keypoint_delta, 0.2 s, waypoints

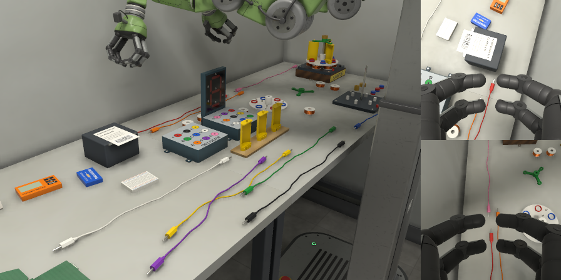R 58 318 1556, 40 78 48, 77 0 -64, 12, tips 18 -14 131, 18 14 130, -18 14 130, -18 -14 130. L -257 320 1171, -19 88 -43, -91 0 42, 12, tips 18 14 131, 18 -14 130, -18 -14 130, -18 14 130. Base. Camera 560, 0 43 90, 100 0 0

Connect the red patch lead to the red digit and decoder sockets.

R499527500t500500499i500500500m500500500r500500500 L500526500495501502503501498t500501499i500500500m500500500r500500500 B500500500
